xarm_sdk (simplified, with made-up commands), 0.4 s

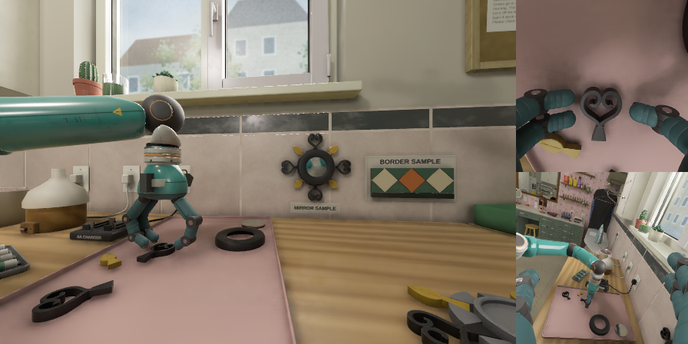R 427 -204 1333, 5 100 -7, 95 -2 32, 126, tips 0 -75 146, 12 74 147, -12 74 147. L 490 214 868, 0 0 -100, -16 -99 0, 49, tips 0 34 131, 12 -32 130, -12 -32 131. Base. Head 6 0. Camera 188 10 1002, 99 11 0, 11 -99 0
right.set_servo_cartesian([426.7, -203.8, 1332.8, 102.3, -70.6, 165.6])
right.set_gripper_position(850)
right.move_thumb(0.0, -74.9, 145.6)
right.move_index(11.5, 73.6, 146.7)
right.move_middle(-11.5, 73.6, 146.7)
left.set_servo_cartesian([489.6, 214.4, 868.2, 179.9, -0.2, -9.0])
left.set_gripper_position(327)
left.move_thumb(0.0, 33.8, 130.5)
left.move_index(11.5, -31.8, 130.5)
left.move_middle(-11.5, -31.8, 130.9)
base.move(0.0, 0.0, 0.0)
head.move(6.4, 0.0)

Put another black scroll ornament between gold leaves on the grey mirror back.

left.set_servo_cartesian([489.7, 214.4, 863.2, 180.0, -0.4, -9.0])
left.set_gripper_position(316)
left.move_thumb(0.0, 32.4, 129.8)
left.move_index(11.5, -31.9, 130.5)
left.move_middle(-11.5, -31.8, 129.9)
base.move(0.0, -0.2, 0.0)
